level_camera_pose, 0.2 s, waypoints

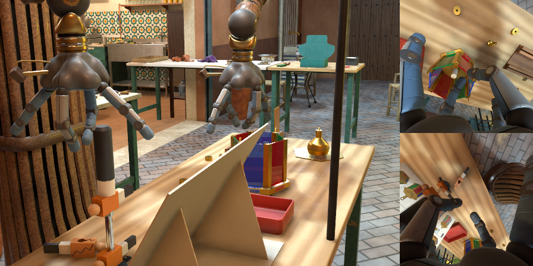R -250 236 896, 0 100 0, 20 0 98, 35, tips 0 -27 179, 146 0 157, 0 27 179, -146 0 158. L 116 295 1287, -1 100 2, -67 -2 75, 12, tips 0 16 178, 122 0 174, 0 -15 178, -122 0 174. Base. Camera 474, 0 24 97, 100 2 0
R437559474500600500520500598035t500500500i500500500m500500500r500500500 L529574572499600502433498575012t500500500i500500500m500500500r500500500 B500500500

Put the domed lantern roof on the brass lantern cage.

R438559474500600500520500598034m500499499 L529573572499600502433498575021t500504500i519500488m500496501r480500487
